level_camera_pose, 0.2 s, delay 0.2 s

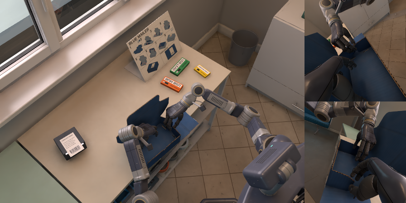R 113 1401 795, -15 93 -33, -87 -29 -40, 18, tips 15 32 124, 25 65 125, 5 64 125, -10 42 59, -22 41 53. L -11 1385 706, 0 100 -1, -66 -1 -75, 87, tips 14 4 124, 24 -98 126, 7 -97 125, -10 -40 66, -22 -39 59. Base. Camera 1458, 0 83 56, 100 -1 0
R528850449485593467413471460018t500500500i500500500m500500500r500500500l500500500 L497846427500600499434499425087t500500500i500500500m500500500r500500500l500500500 B500500500

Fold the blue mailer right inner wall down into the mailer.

R529849451483595474414473457031t500493501i499505500m501506501r500498505l501498506 L497856427499600499434499425096t500505500i500494500m500495500
